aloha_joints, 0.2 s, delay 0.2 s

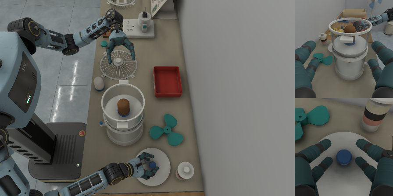R joints 24 46 -41 89 -143 27 -74, 623 -241 69, 78 28 -56, 34 -94 0, 41, tips 19 -29 131, 19 29 131, -19 29 131, -19 -29 131. L joints 20 27 11 104 -76 92 -145, 476 187 333, 18 -96 -20, -98 -17 -5, 94, tips 19 54 131, 19 -55 131, -19 -55 131, -19 55 131. Torso joints 700. Base. Camera 526 -454 1100, 7 49 -87, 100 -3 7
[0.351, 0.476, 0.200, 1.814, -1.331, 1.608, -2.531, 0.84, 0.019, 0.054, 0.131, 0.019, -0.055, 0.131, -0.019, -0.055, 0.131, -0.019, 0.055, 0.131, 0.420, 0.804, -0.719, 1.562, -2.493, 0.474, -1.300, 0.37, 0.019, -0.029, 0.131, 0.019, 0.029, 0.131, -0.019, 0.029, 0.131, -0.019, -0.029, 0.131, 0.700, 0.000, 0.000, 0.000]

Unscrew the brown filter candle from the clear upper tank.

[0.623, 0.552, -0.081, 1.887, -1.504, 1.646, -2.281, 0.59, 0.019, 0.043, 0.131, 0.019, -0.038, 0.131, -0.019, -0.038, 0.131, -0.019, 0.038, 0.131, 0.446, 1.100, -0.776, 1.785, -2.101, 0.431, -1.517, 0.42, 0.019, -0.032, 0.131, 0.019, 0.032, 0.131, -0.019, 0.032, 0.131, -0.019, -0.032, 0.131, 0.700, 0.000, 0.000, 0.000]
